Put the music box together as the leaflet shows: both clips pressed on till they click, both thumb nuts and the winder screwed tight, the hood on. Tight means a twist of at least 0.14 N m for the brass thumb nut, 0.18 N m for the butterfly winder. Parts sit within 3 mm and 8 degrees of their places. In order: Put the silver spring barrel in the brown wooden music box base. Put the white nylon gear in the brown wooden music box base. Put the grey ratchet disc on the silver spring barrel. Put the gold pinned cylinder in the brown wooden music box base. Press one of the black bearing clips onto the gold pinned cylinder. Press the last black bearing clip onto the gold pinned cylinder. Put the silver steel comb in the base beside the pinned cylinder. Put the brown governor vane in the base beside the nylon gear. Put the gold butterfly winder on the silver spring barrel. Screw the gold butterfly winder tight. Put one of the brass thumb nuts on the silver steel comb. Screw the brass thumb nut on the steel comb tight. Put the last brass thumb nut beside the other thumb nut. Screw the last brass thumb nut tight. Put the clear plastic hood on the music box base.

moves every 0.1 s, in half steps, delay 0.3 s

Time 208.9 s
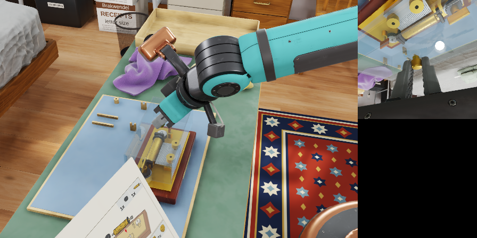C540 R495632400454582534441500419015

R504518500
R503512499
R502510501
R502508501
R503508499
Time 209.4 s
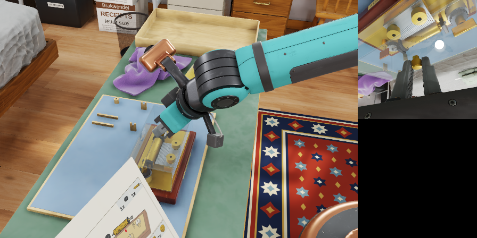C540 R495637400454582534441500419015

hold
hold
hold
R502502501500500500510
hold
hold
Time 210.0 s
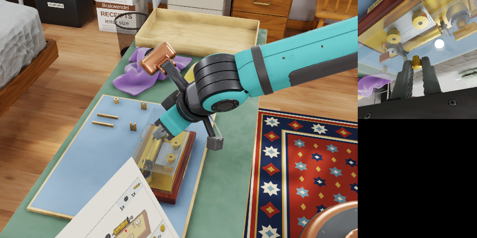C540 R495639400453582534441500419015

hold
R503498499
R503492499
R503484499
R502478501
R504466500
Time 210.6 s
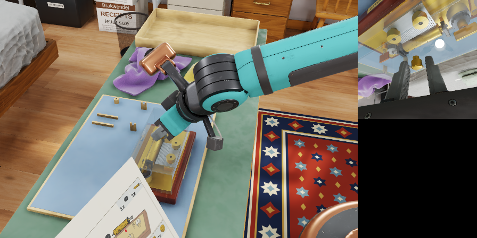C540 R495639400454582534441500419025

R511448497
R532434494500500500506
R557430491
R582440489500500500504
R595458486
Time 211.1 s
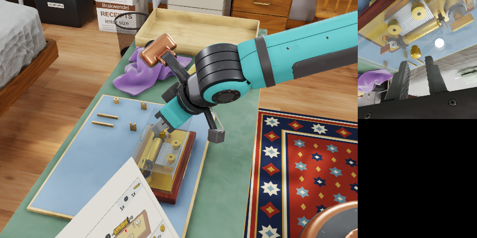C540 R496631400453582534441500419027

R588480486
R570498489
R542506493
R521506496
hold
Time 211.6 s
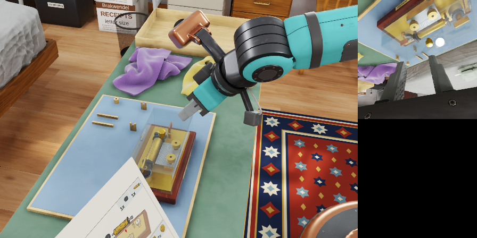C540 R512621397453582534441500419035

hold
hold
hold
hold
hold
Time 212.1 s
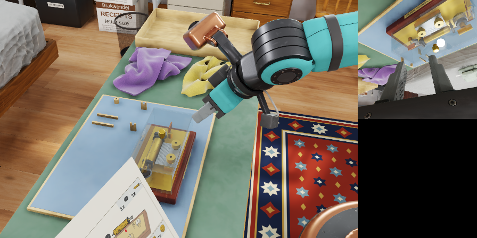C540 R517622396454582534441500419035

hold
hold
hold
hold
hold
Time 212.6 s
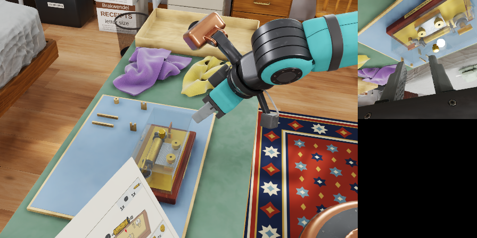C540 R517622396454582534441500419035

done
